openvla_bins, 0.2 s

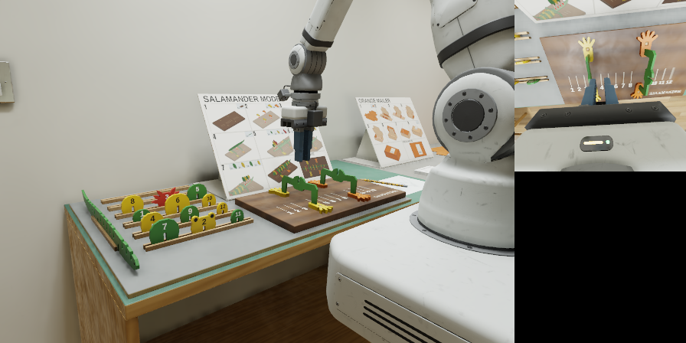R 111 -38 830, -2 97 25, 79 -14 59, 14. Base. Camera 293, 2 -97 -24

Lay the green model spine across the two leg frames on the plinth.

94 132 111 128 128 128 33 128 128 128
